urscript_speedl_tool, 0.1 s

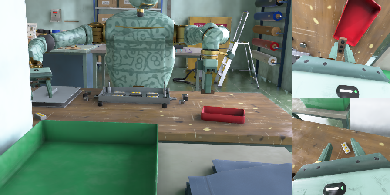R -386 291 1199, 37 59 -71, -89 0 -46, 59. L 245 271 1268, 0 100 -2, -4 -2 -100, 21. Base. Camera 377, 1 24 97, 100 -2 0

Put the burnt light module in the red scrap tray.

speedl(in_tool([-0.015, -0.002, 0.014, 0.00, 0.00, 0.00]), a=5) # right
rq_move(117) # right
speedl(in_tool([0.035, 0.024, 0.072, 0.00, 0.00, 0.00]), a=5) # left
rq_move(255) # left
set_base([0.000, 0.000, 0.00])
